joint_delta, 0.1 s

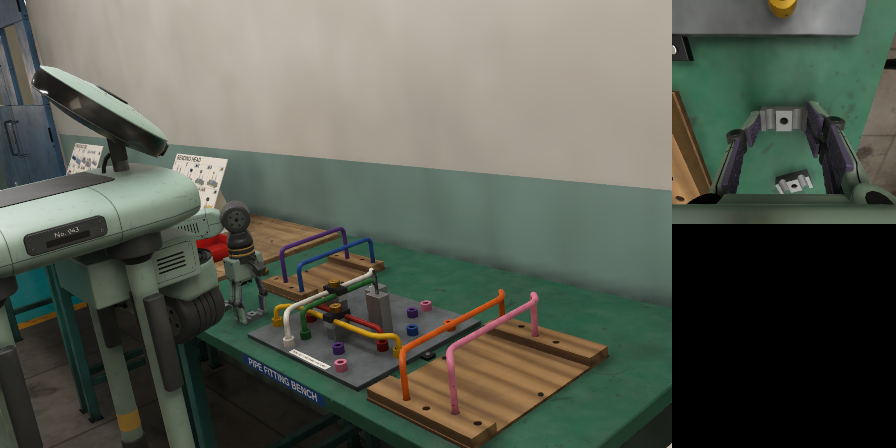R joints -108 100 76 135 73 93 62, 478 207 15, -1 0 -100, -100 0 1, 55. Torso joints 602. Base. Camera -290 -1213 652, 58 77 -27, 77 -62 -13

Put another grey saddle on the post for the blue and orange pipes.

R502509480492480509501491
